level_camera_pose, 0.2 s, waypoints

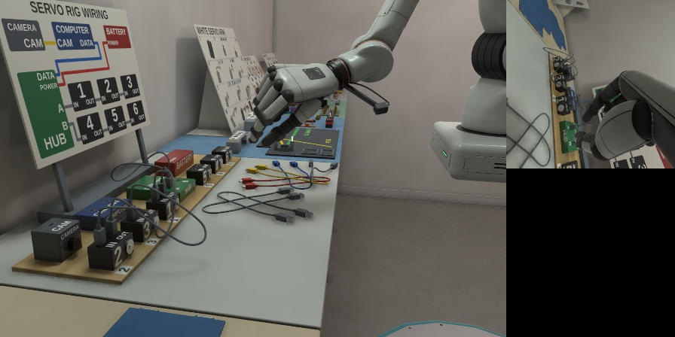R 18 190 916, -63 75 18, -62 -36 -70, 3, tips 29 46 177, 30 88 178, 8 53 98, -14 52 85, -30 52 79. Base. Camera 344, 0 28 96, 100 -1 0
R505548479437575518438464430003t500500500i500500500m500500500r500500500l500500500 B500500500

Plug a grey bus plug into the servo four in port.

R508550466432570523442468425003t500500501r500499501l501500500
